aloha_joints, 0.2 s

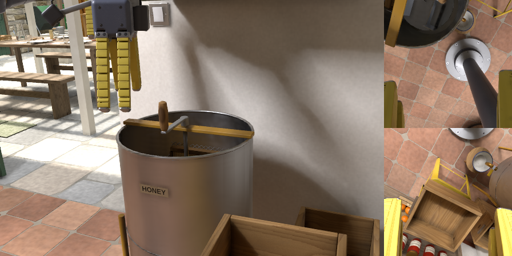R joints 96 54 -84 125 -119 120 -139, 454 -259 592, -4 1 -100, 16 99 0, 103. L joints 103 41 -81 130 -112 120 -135, 412 164 653, 0 0 -100, -8 -100 0, 110. Camera 465 -874 751, 15 93 -33, 98 -18 -4
[1.801, 0.718, -1.407, 2.263, -1.949, 2.095, -2.358, 1.00, 1.677, 0.935, -1.468, 2.183, -2.084, 2.086, -2.421, 0.94]

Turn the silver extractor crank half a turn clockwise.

[1.815, 0.822, -1.404, 2.328, -1.927, 2.102, -2.398, 1.00, 1.625, 0.856, -1.442, 2.123, -2.060, 2.086, -2.266, 0.89]
